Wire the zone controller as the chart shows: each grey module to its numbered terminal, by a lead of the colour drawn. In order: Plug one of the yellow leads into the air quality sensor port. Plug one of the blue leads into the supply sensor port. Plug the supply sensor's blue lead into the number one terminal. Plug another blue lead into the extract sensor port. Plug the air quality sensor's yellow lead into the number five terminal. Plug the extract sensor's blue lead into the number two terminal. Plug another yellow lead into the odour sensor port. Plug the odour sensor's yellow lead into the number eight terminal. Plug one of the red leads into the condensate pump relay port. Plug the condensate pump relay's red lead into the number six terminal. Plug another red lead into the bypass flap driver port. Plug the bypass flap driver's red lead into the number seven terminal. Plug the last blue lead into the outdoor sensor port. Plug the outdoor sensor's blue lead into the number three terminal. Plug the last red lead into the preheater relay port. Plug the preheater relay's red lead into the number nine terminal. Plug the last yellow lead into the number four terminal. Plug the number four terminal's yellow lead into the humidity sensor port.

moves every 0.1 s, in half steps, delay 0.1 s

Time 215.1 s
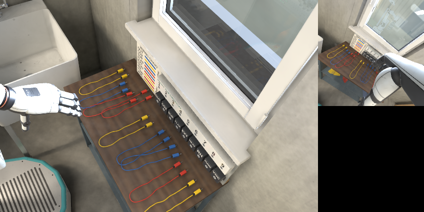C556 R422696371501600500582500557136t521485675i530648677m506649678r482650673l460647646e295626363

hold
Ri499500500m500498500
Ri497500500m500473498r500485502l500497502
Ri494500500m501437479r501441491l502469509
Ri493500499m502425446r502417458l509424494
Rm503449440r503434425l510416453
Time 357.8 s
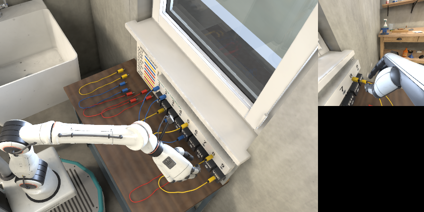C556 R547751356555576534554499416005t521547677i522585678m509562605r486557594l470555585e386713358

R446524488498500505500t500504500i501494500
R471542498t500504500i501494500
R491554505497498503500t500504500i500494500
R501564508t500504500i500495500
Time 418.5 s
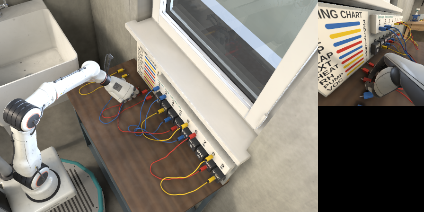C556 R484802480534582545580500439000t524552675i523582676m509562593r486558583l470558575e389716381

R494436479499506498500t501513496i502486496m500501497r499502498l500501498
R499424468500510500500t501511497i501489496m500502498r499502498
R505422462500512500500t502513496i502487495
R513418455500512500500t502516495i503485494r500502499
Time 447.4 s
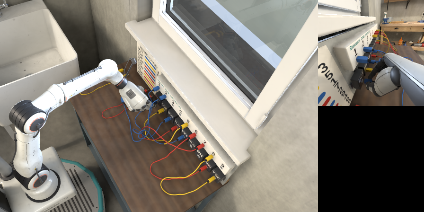C556 R509788452552580529549500413000t520552675i523583677m509564589r485561579l469560572e395717380

hold
hold
hold
hold
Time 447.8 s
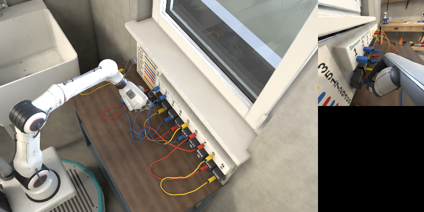C556 R510788452552580529549500413000t520552675i523582677m509564589r485561579l469560572e395717380

hold
hold
hold
R503500503
R505500502
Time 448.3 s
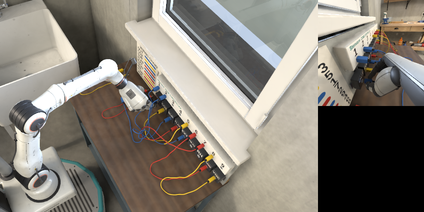C556 R510788452552580529549500413000t520552675i523582677m509564589r485561579l469560572e395717381

R506500504
hold
R505500502
hold
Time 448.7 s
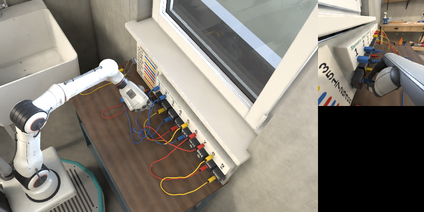C556 R510788452552580529548500413000t520552675i523582677m509564589r485561579l469560572e396717381

hold
hold
hold
hold
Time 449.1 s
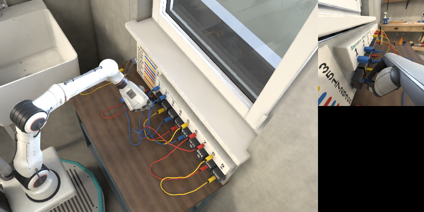C556 R510788452552580529548500413000t520552675i523582677m509564589r485561579l469560572e396717381

R503500501t503516495i502482494
R500500500t503514496i502484495l500500501
Rt502509497i501489496m500500503r500499502l501499502
Rt501500500i500499499m500498510r501497508l502496506
Rt501493501i499505500m500500510r501497512l501498508
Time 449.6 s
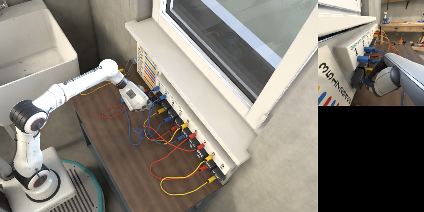C556 R510788452552580529549500413000t520551675i522583677m509563591r485560581l469559573e395717381

Rt501493501i499506501m499499512r500498510l501498509
Rt501493501i499506501r500499506
R499498496t500497501m500499505r500500503l501499504
R490502491502498495500t500499500m500500502
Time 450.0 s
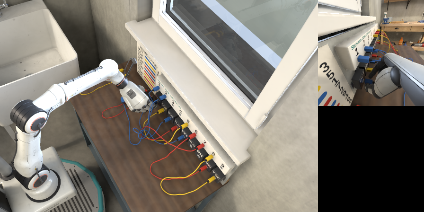C556 R510788452552580529549500413011t521544677i522590678m509561604r486557593l470555583e395717381

R480506486504494492500t500501500
R475508484504492494500
R477508483504494494500i500499500
R487506488i500498500
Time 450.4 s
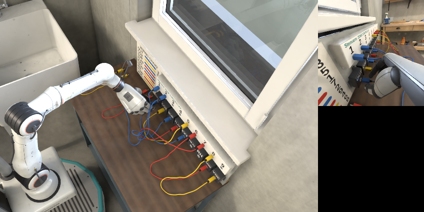C556 R506789450554577533552500415011t521544677i522591678m509561605r486557594l470555585e390715375

hold
R499498498
Rt500503500i500496500
Rt500506500i501494500
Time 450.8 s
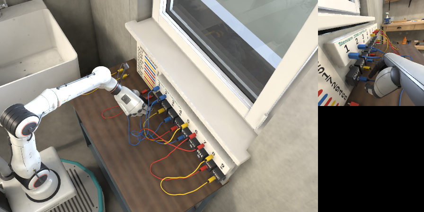C556 R505790449555576534553500415009t521544677i522589678m509561605r486557594l470555585e390715375

Ri501493500
Rt500505500i501493500
Rt500505500i500494500
Rt500505500i501493500
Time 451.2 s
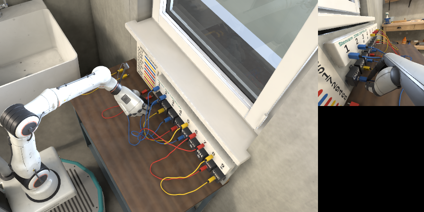C556 R505790449555576534553500415000t521551677i523580679m509561606r486557594l470555585e390715375

Rt500505500i501493500
Rt500504499i501495498
Rt501510497i502489496m500500498r500500498l500501498
Rt501515495i502486495m500499495r500500496l501500496
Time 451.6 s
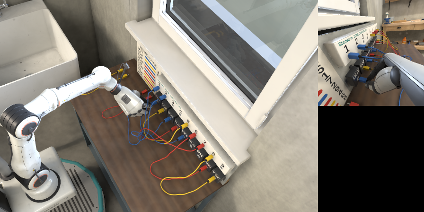C556 R505790449555576534553500415000t521552678i523575679m509561605r486557594l470555585e390715375

Rt501518495i502486495r500500496l501501496
R506496504m500500495r500500496l501501496
R512494508m500500495r500500496l501501496
R515496511502498499500t502519495i502487496m500500496r500500496
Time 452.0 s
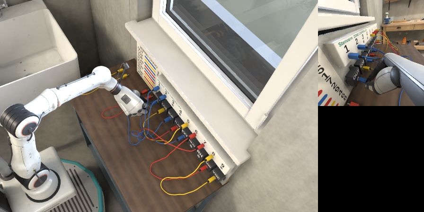C556 R505790449555577534552500415000t520551678i524572678m509561599r486557588l470557579e390715375

R516498515m500500496r500501496l500501497
R515500516t503519495m501500496r499501496l500500497
R511500513m501500496r499501496l500501497
R501500502m500501497r499501497l500501497
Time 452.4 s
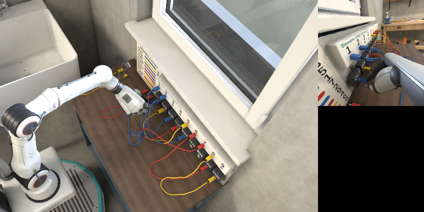C556 R507789450555576534553500415000t519554678i523576679m509561593r486558583l470557575e391715376

R497498497
R497500497m500502498r500502498l500501499
hold
Rt502513496i502487496m500502498r500502499
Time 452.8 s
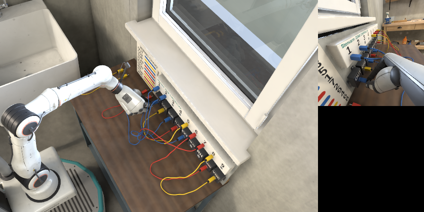C556 R506789450555576535553500415000t520554678i523575679m509563590r486559580l469559573e391715375

Rt502514496i502486496
Rt502516495i502485495
Ri503484495
Rt502517495
hold
Rt502517495
